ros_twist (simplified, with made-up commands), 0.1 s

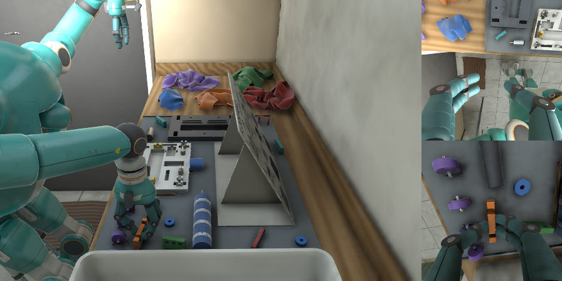R 429 -306 40, -1 0 -100, 99 -14 -1, 7, tips 0 -12 145, 12 12 146, -12 12 146. L 287 333 320, 0 0 -100, 0 -100 0, 42, tips 0 30 145, 12 -29 146, -12 -29 146. Base. Camera 584 -901 606, 1 87 -49, 100 -2 0

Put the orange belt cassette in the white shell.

right_twist: {linear: {x: 0.007, y: 0.110, z: 0.128}, angular: {x: 0.00, y: 0.00, z: 0.50}}
right_gripper: {position: 0.000}
right_thumb: {thumb_x: 0.000, thumb_y: 0.000, thumb_z: 0.000}
right_index: {index_x: 0.000, index_y: 0.000, index_z: 0.000}
right_middle: {middle_x: 0.000, middle_y: 0.000, middle_z: 0.000}
left_twist: {linear: {x: 0.000, y: 0.000, z: 0.000}, angular: {x: 0.00, y: 0.00, z: 0.00}}
left_gripper: {position: 0.042}
left_thumb: {thumb_x: 0.000, thumb_y: 0.000, thumb_z: 0.000}
left_index: {index_x: 0.000, index_y: 0.000, index_z: 0.000}
left_middle: {middle_x: 0.000, middle_y: 0.000, middle_z: 0.000}
cmd_vel: {linear: {x: 0.000, y: 0.000}, angular: {z: 0.00}}
